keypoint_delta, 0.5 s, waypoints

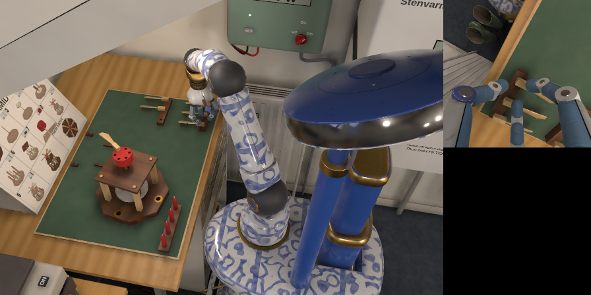R -65 1188 1135, 6 100 -2, -98 7 19, 29, tips 0 -23 146, 19 11 147, -19 11 146. Base. Camera 2062, 0 77 64, 100 0 0

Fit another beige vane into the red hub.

R497530499505500500496501502t500500500i500500500m500500500 B500500500
